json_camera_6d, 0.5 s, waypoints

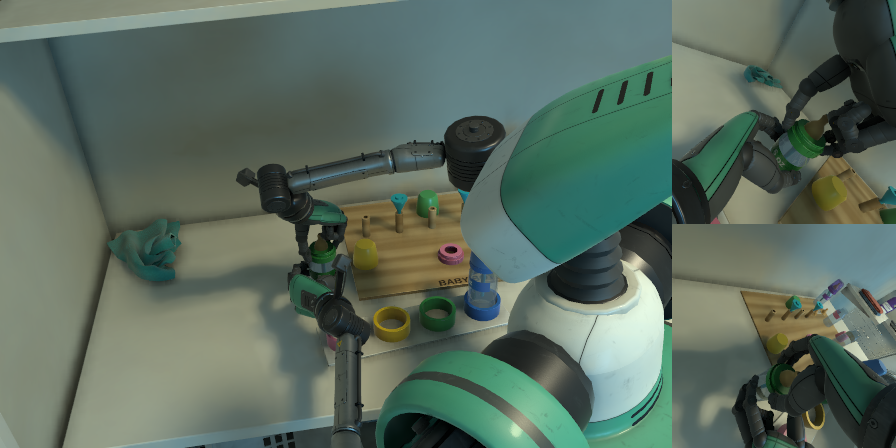R -30 46 1262, 6 81 58, 69 -46 56, 45, tips 15 14 124, 24 73 125, 6 76 126, -10 42 56, -22 42 51. L -29 93 1290, 27 -26 92, 96 10 -26, 45, tips 16 -12 124, 24 -71 125, 7 -73 125, -10 -43 56, -22 -42 51. Base. Camera 883, -6 -82 -57
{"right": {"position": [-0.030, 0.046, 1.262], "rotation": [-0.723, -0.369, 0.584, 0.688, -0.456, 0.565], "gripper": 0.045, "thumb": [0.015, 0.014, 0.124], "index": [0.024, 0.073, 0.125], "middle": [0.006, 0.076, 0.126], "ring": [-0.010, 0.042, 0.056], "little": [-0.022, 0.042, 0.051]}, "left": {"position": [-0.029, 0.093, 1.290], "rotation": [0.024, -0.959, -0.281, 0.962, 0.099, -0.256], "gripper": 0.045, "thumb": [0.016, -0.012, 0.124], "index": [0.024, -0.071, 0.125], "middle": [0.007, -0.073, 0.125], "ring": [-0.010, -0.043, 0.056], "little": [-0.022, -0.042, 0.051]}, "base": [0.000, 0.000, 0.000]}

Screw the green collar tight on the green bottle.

{"right": {"position": [-0.030, 0.046, 1.261], "rotation": [-0.719, -0.372, 0.587, 0.692, -0.454, 0.561], "gripper": 0.049, "thumb": [0.015, 0.011, 0.124], "index": [0.024, 0.074, 0.125], "middle": [0.006, 0.077, 0.126], "ring": [-0.010, 0.042, 0.056], "little": [-0.022, 0.042, 0.051]}, "left": {"position": [-0.030, 0.098, 1.294], "rotation": [0.022, -0.962, -0.273, 0.962, 0.094, -0.255], "gripper": 0.030, "thumb": [0.016, -0.059, 0.109], "index": [0.021, -0.049, 0.118], "middle": [0.005, -0.050, 0.116], "ring": [-0.011, -0.042, 0.056], "little": [-0.021, -0.042, 0.051]}, "base": [0.000, 0.000, 0.000]}
